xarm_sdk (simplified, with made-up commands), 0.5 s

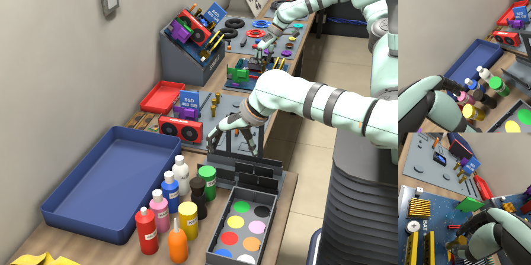R 524 -385 62, -1 -1 -100, 72 69 -1, 13, tips 13 26 105, 21 52 106, 5 52 106. L 424 406 234, -6 0 -100, -100 -1 6, 81, tips 13 10 103, 18 -89 104, 3 -90 105. Base. Camera 216 1151 841, 30 -76 -58, -94 -34 -4
right.set_servo_cartesian([523.9, -385.2, 62.2, -179.4, 0.1, 133.8])
right.set_gripper_position(141)
right.move_thumb(13.2, 25.9, 104.8)
right.move_index(20.6, 51.6, 105.5)
right.move_middle(4.9, 52.1, 105.8)
left.set_servo_cartesian([424.1, 406.5, 234.0, 176.6, 0.0, -89.7])
left.set_gripper_position(850)
left.move_thumb(12.7, 10.3, 103.3)
left.move_index(17.8, -89.0, 104.3)
left.move_middle(3.4, -89.5, 105.3)
base.move(0.0, 0.0, 0.0)

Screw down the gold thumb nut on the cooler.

right.set_servo_cartesian([523.7, -383.7, 62.8, -179.6, -0.1, 121.7])
right.set_gripper_position(0)
right.move_thumb(14.2, 39.6, 100.6)
right.move_index(18.6, 45.7, 103.6)
right.move_middle(4.8, 45.6, 102.7)
left.set_servo_cartesian([424.0, 406.5, 234.1, 176.6, 0.0, -89.7])
base.move(0.0, -0.1, 0.0)
